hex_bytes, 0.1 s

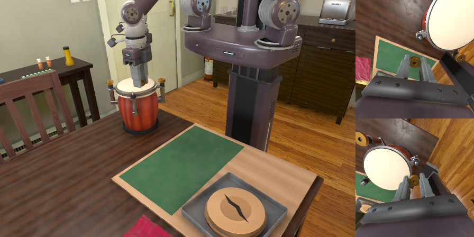R -158 339 1049, 0 100 -1, 15 1 99, 28. L -137 337 823, 2 100 0, 49 -1 87, 28. Base. Camera 597, -1 51 86, 100 3 0

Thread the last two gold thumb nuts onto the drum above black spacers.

84A81980980C80B6C8CA688C83F8018037FC692C96800800800
